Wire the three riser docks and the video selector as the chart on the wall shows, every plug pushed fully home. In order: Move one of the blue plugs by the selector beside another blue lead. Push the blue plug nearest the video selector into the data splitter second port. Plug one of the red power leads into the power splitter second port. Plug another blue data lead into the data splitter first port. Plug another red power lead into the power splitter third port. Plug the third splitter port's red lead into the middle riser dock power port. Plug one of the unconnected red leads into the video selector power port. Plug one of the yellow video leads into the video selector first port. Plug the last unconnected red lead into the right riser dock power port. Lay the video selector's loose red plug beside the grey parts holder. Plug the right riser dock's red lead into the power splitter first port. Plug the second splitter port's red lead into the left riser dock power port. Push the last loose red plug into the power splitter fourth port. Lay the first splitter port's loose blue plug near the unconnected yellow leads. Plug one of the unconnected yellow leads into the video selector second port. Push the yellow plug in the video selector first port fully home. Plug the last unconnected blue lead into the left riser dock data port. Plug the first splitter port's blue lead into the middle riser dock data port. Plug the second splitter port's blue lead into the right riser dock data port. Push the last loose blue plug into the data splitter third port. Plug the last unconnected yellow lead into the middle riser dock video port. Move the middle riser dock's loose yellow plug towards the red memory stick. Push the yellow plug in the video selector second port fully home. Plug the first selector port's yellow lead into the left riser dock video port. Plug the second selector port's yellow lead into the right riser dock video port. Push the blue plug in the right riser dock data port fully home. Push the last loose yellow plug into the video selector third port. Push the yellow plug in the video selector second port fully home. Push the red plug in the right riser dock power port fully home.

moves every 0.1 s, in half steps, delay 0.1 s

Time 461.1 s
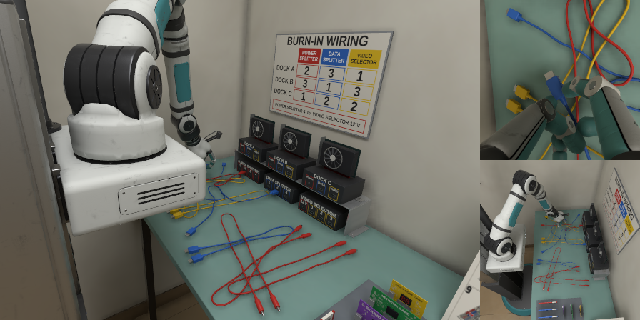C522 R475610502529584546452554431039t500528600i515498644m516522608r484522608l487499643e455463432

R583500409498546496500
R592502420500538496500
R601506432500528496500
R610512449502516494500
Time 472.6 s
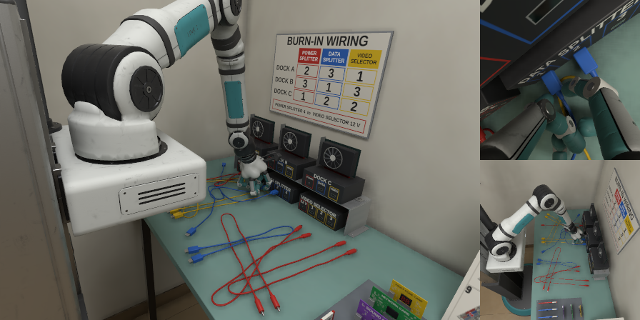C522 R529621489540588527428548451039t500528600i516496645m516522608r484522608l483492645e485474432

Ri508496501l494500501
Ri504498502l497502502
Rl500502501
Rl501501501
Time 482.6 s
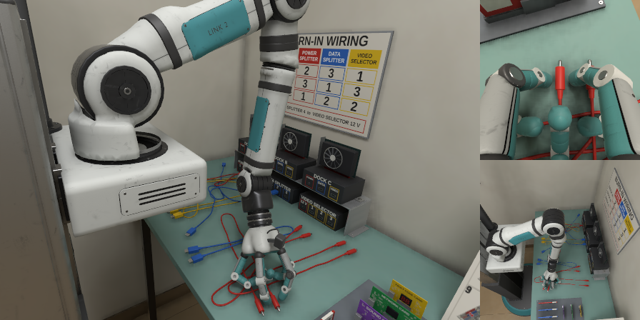C522 R523627366517582445424546545035t500472645i529490646m516522608r512483593l475492608e517474404

hold
hold
Rt500507505i493502501
Rt500516498i486505495
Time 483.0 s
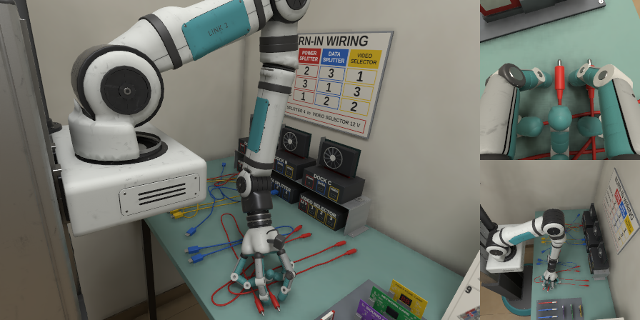C522 R523627366517582445424546545035t500472646i529491646m516522608r512483593l475492608e517474404

Rt500520494i484505493
Rt500528484i485505492
Rt500526484i485504491
Rt500522486i485501490
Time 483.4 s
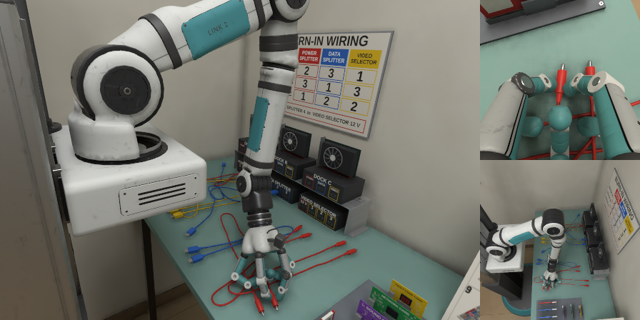C522 R524626366518581445424547545026t500485645i516499642m516522608r512483593l475492608e517473404

Rt500517489i485495492
Rt500514490i487492494
hold
hold
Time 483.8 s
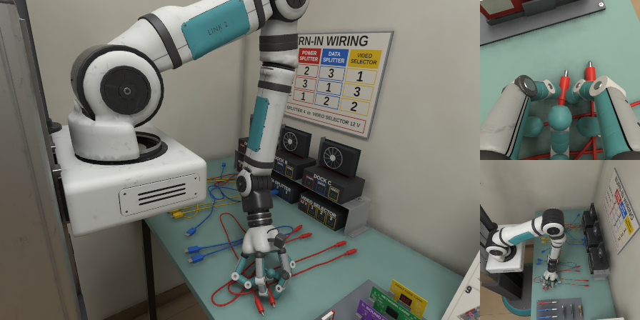C522 R524626366518581445424547545024t500488643i515503640m516522608r512483593l475492608e517474404

hold
Ri488491494
hold
hold
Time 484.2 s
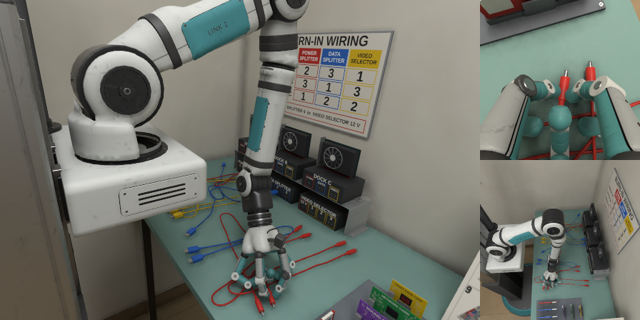C522 R524626366518581445424547545024t500488643i515503640m516522608r512483593l475492608e517474404

R496494500t500515490i488491495
R496482500
R498466498
R500456496
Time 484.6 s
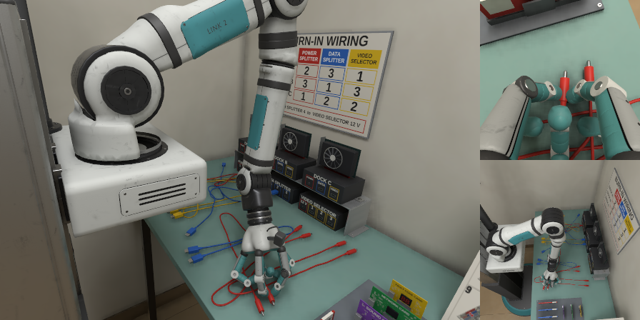C522 R523624367517582445424547545022t500491642i515505640m516522608r512483593l475492608e515469403

R500470496
R500490498
hold
hold
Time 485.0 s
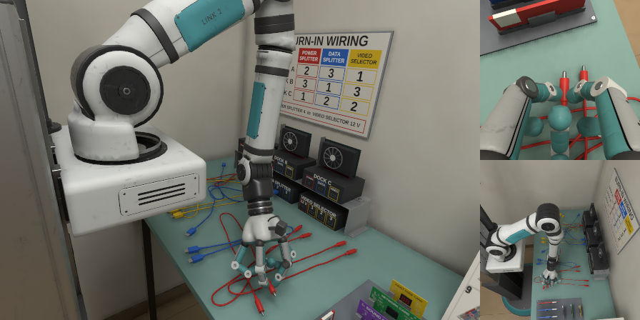C522 R523619366517582445424546545022t500492642i515505640m516522608r512483593l475492608e513466401

hold
hold
R498478506502486500500
R498458522502472500500
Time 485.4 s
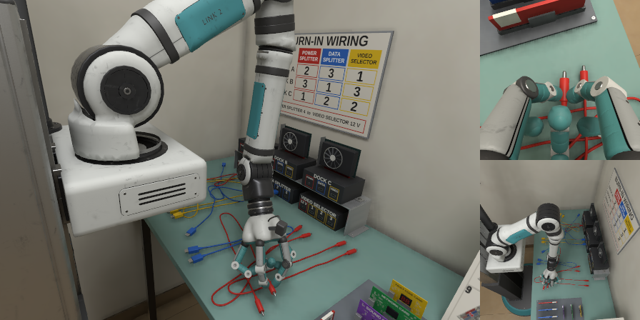C522 R523618367518582445423546545022t500492642i515505640m516522608r512483593l475492608e511464401

R497460558500462500500
R499474594500456500500
R503484610500456500500
R503490612500458500500
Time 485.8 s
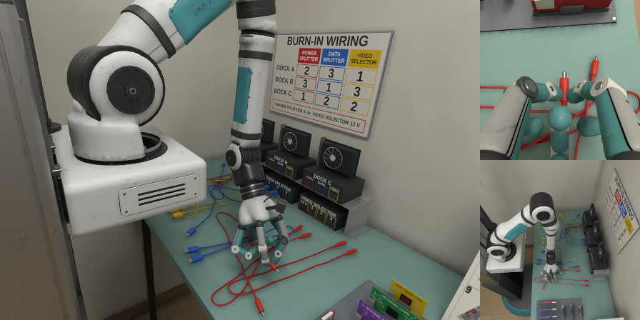C522 R524611382533582453414546520022t500492642i515505640m516522608r512483593l475492608e498457409

R497492611500458500500
R491494609502456500500
R485496610502456500500
R480496608502456500500
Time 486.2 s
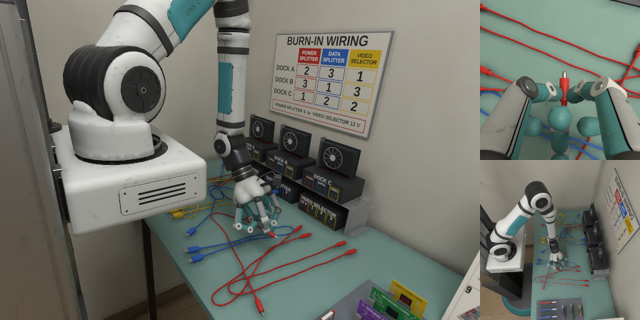C522 R523609408547582466412546491022t500492642i515505640m516522608r512483593l475492608e485457418

R474496606502454500500
R472496605502454502500
R468498603500454502500
R466498603500454500500
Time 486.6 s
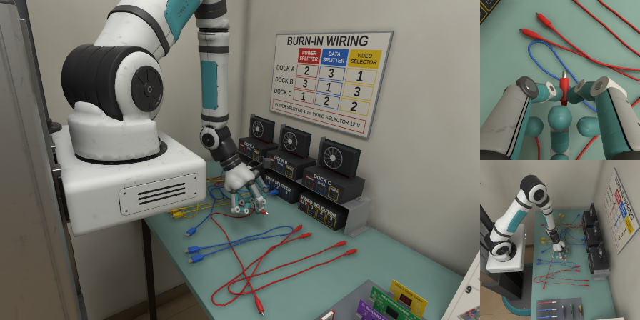C522 R518609433555582484420546461022t500492642i515505640m516522608r512483593l475492608e475458424

R464500603502456500500
R466500603502458500500
R466500603502460500500
R466502603502462502500
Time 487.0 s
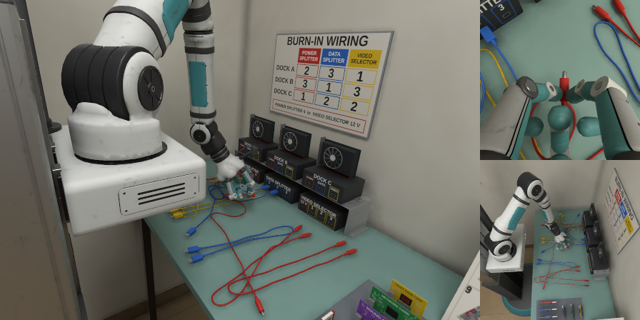C522 R511609457558582503437546437022t500492642i515505640m516522608r512483593l475492608e467460428

R466504603502466502500
R466506605502470500500
R464508605502474500500
R466512605500476500500
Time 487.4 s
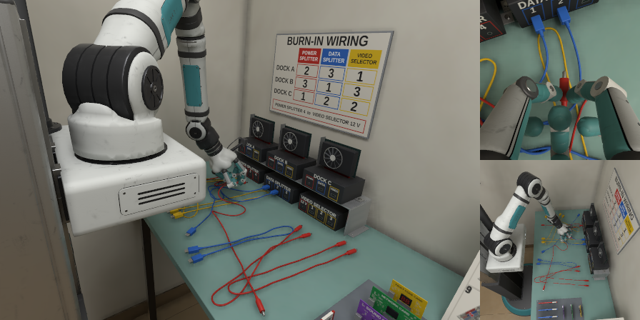C522 R503611481555582517454546424022t500492642i516505640m516522608r512483593l475492608e463466433

R476518606500476500500
R492524603502476502500
R519532585502476502500
R541536563502476500500
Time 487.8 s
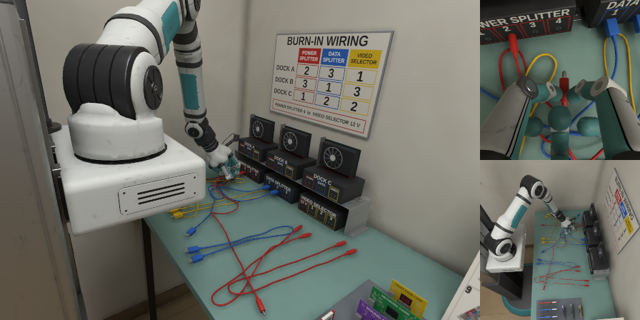C522 R500616505551582526469546417022t500492642i516505640m516522608r512483593l475492608e463477440

R543530541502480500500
R534520521502488502500
R521510506502494500500
hold
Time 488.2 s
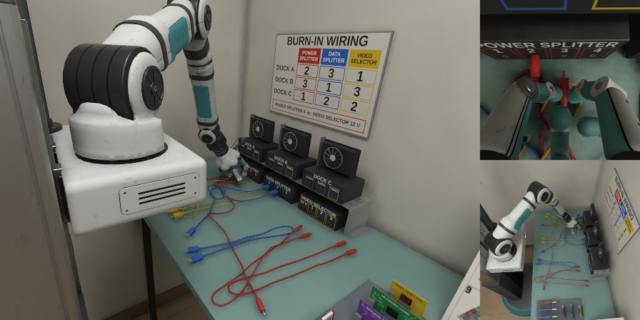C522 R508623513547582532479546414022t500492642i516505640m516522608r512483593l475492608e468483442

hold
hold
hold
hold
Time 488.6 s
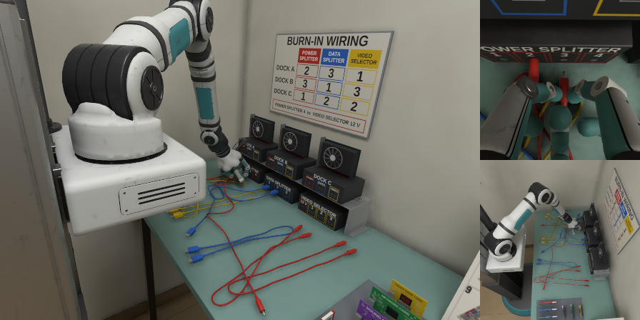C522 R508623513547582533480546414022t500492642i516505640m516522608r512483593l475492608e468483442

hold
R500496496
hold
hold
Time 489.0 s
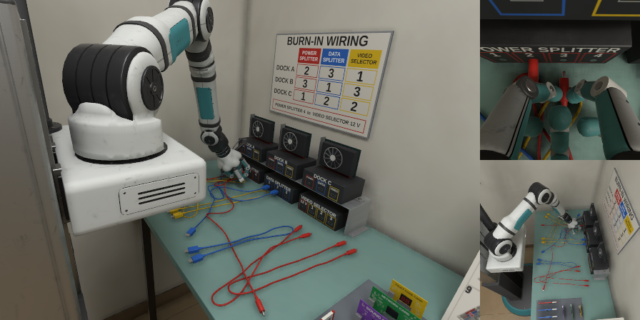C522 R508623513547582533480546414022t500492642i516505640m516522608r512483593l475492608e468483442

hold
hold
hold
hold
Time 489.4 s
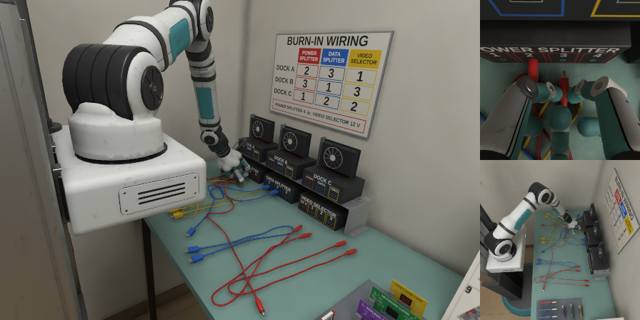C522 R508623513547582533480546414022t500492642i516505640m516522608r512483593l475492608e468483442

R506498502496500506500
R511500507495498510500
R511498509
R508498505
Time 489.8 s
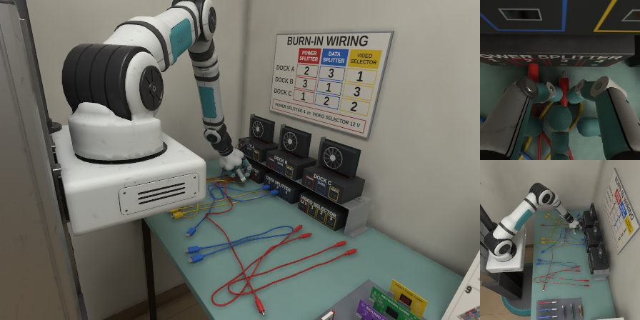C522 R510623514543585531478543412022t500492642i516505640m516522608r512483593l475492608e471483441

R506498504
R506498502
R506496502
hold
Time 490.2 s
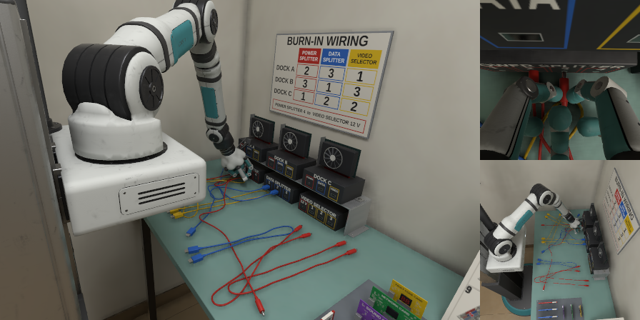C522 R511623516543585531478543412021t500493641i516505640m516522608r512483593l475492608e471484441

R504498502502500498500
R504498502
R504496502502500498500
hold
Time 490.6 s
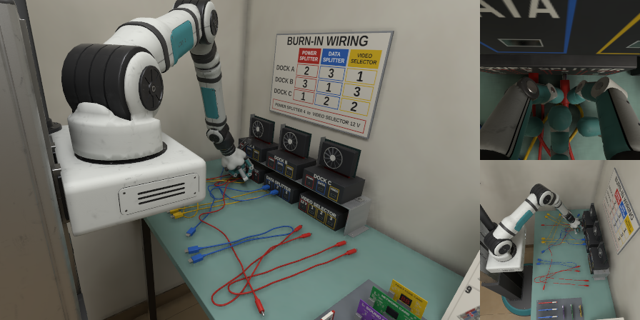C522 R512623516544584532479544413020t500494640i516506639m516522608r512483593l475492608e471485441

hold
hold
R502498502504500496500
R502498504505500492500
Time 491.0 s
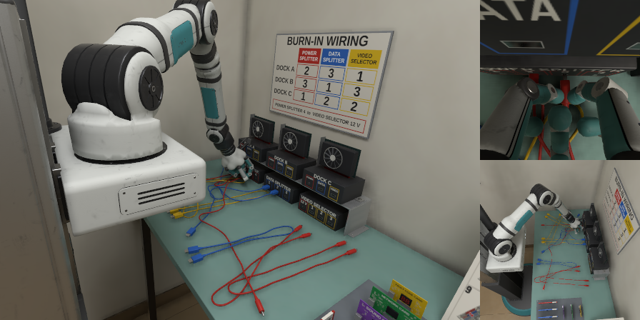C522 R512623516545583532479545413020t500494640i516507639m516522608r512483593l475492608e471485442

R504498504507500489500
R506498504507500489500
R506498506507500489500i487486496
R506498506509500489500
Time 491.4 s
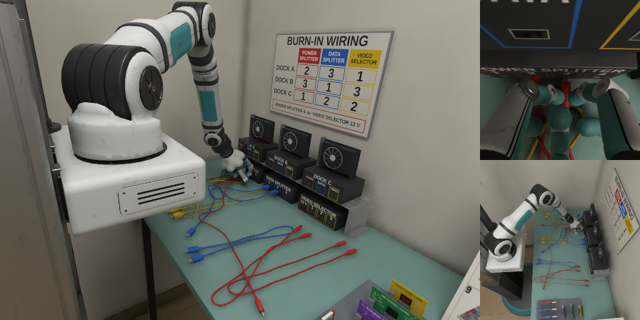C522 R512623517551579536483550415019t500496639i516508638m516522608r512483593l475492608e470487443

R506496506509500489500
R506496504507500491500
R504494500
R502494496
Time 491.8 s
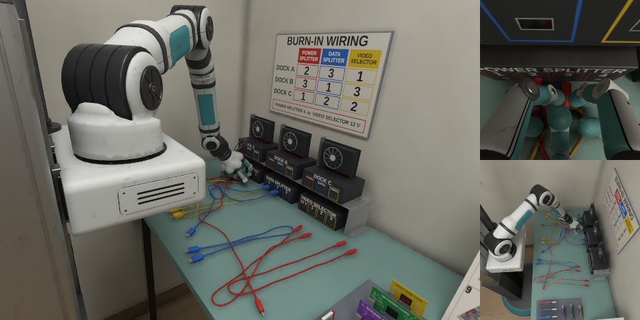C522 R512623517555574539485554417019t500496639i515509638m516522608r512483593l475492608e468488443

R502496496502500498500
R502496498
hold
hold
R496494494
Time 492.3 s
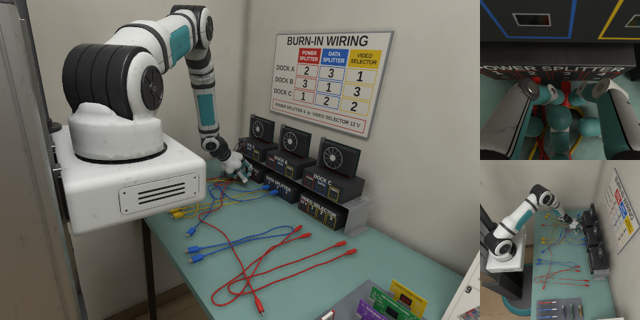C522 R512623517555574539486555418019t500495640i515508638m516522608r512483593l475492608e468488443

R491494491
R487496489
R485496489
R489496493
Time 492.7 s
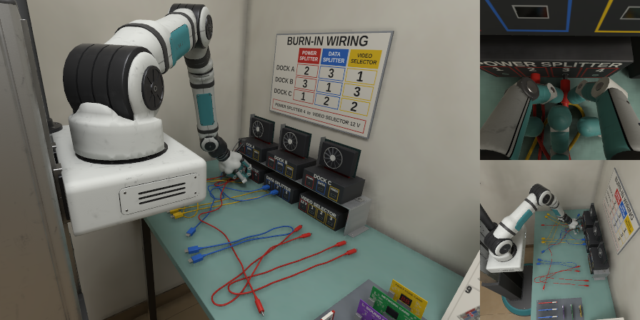C522 R510623516555574539486555418020t500494641i516506640m516522608r512483593l475492608e467487443

hold
hold
hold
R502496496496504504500
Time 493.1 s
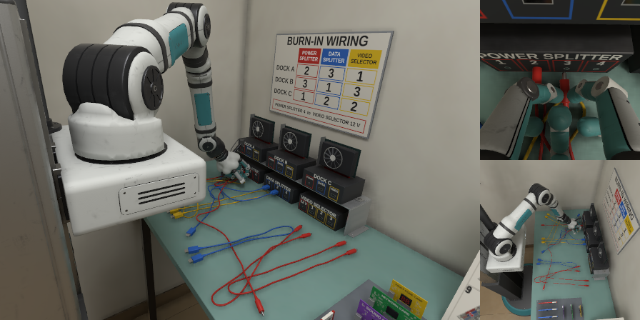C522 R510623515555573539486555418020t500494641i516505640m516522608r512483593l475492608e467487443

R502496496493506511500
R502496498491506515500
R502496498491506515500
R504496498491504513500
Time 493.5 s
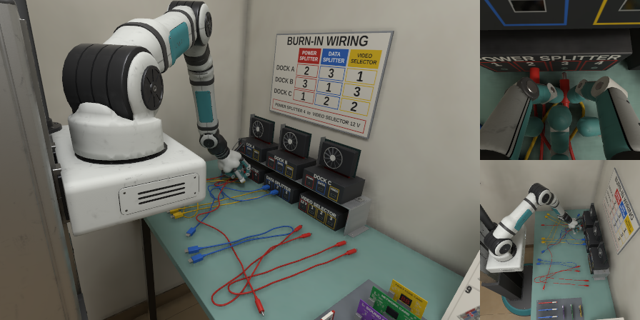C522 R510623515551580533478549416020t500494641i516505640m516522608r512483593l475492608e468485442

R502496500491504513500
hold
hold
hold
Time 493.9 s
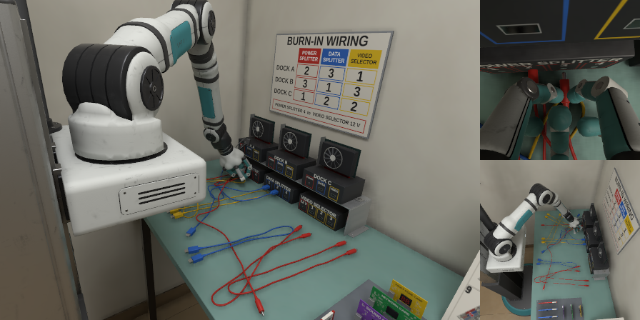C522 R510623515545585528473543414020t500494641i516505640m516522608r512483593l475492608e470485442

hold
R504492502500504502500
R508488505500508502500
R506490506500506500500
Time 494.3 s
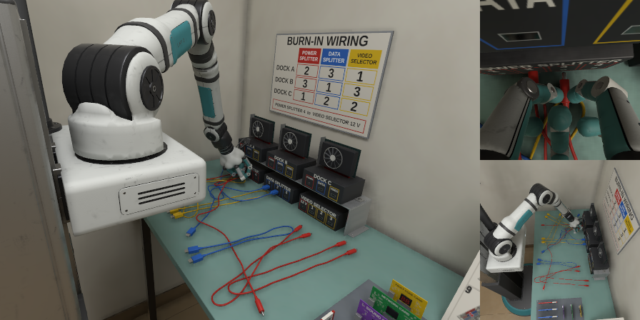C522 R511622516545585527470543415020t500494641i516505640m516522608r512483593l475492608e470485442

R504496502
R504498502502500498500
R504500502504500498500
R504500502
